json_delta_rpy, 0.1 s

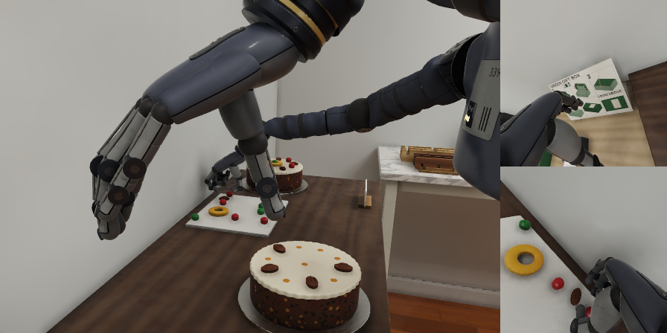R 652 -490 32, 0 0 -100, 99 15 0, 23, tips 16 21 106, 16 73 108, 6 43 74, -10 41 66, -21 40 59. L 457 405 330, 0 0 -100, -95 -31 0, 96, tips 15 12 123, 21 -106 124, 4 -106 125, -13 -107 122, -28 -104 102. Base. Camera 371 680 440, 16 -95 -26, -98 -17 1

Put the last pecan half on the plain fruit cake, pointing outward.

{"right": {"position": {"x": 0.2, "y": 0.4, "z": -3.1}}}
